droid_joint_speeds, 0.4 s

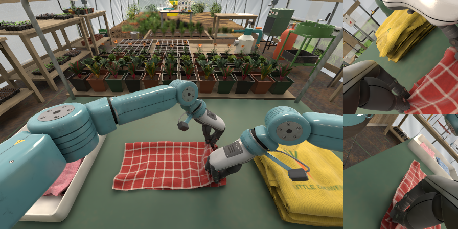R joints 102 57 -98 124 102 -50 -31, 410 -133 43, 0 0 -100, 0 100 0, 0, tips 14 47 123, 22 50 126, 2 48 126. L joints 95 -2 -85 61 99 -58 -33, 544 -134 41, 0 0 -100, 0 100 0, 0, tips 13 -45 125, 22 -56 127, 3 -45 124. Torso joints 190. Base. Head 0 40. Camera 205 0 451, 77 0 -64, 0 -100 0

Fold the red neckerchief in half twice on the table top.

[0.04, -0.03, 0.03, 0.01, 0.02, -0.03, 0.05, 1.00, 0.000, 0.000, 0.000, 0.000, 0.000, 0.000, 0.000, 0.000, 0.000, 0.03, 0.04, 0.02, 0.05, 0.01, -0.03, 0.03, 1.00, 0.000, 0.000, 0.000, 0.000, 0.000, 0.000, 0.000, 0.000, 0.000, 0.000, 0.000, 0.000, 0.000, 0.00, 0.00]
